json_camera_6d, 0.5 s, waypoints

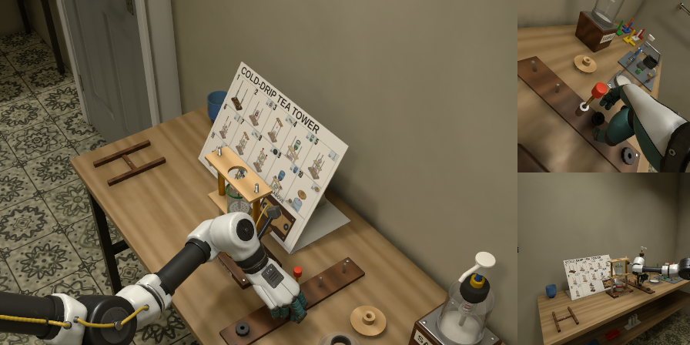R 55 283 1335, 7 67 74, 77 44 -47, 47, tips 15 16 124, 23 79 125, 6 78 125, -10 40 65, -21 39 59. Base. Camera 1148, 0 -74 -67
{"arm": {"position": [0.055, 0.283, 1.335], "rotation": [0.639, -0.601, 0.480, 0.765, 0.437, -0.472], "gripper": 0.047, "thumb": [0.015, 0.016, 0.124], "index": [0.023, 0.079, 0.125], "middle": [0.006, 0.078, 0.125], "ring": [-0.010, 0.040, 0.065], "little": [-0.021, 0.039, 0.059]}, "base": [0.000, 0.000, 0.000]}

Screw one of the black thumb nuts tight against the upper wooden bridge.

{"arm": {"position": [0.055, 0.294, 1.344], "rotation": [0.638, -0.605, 0.476, 0.766, 0.432, -0.477], "gripper": 0.044, "thumb": [0.015, 0.020, 0.124], "index": [0.023, 0.074, 0.126], "middle": [0.006, 0.074, 0.125], "ring": [-0.010, 0.040, 0.066], "little": [-0.021, 0.039, 0.060]}, "base": [0.000, 0.000, 0.000]}
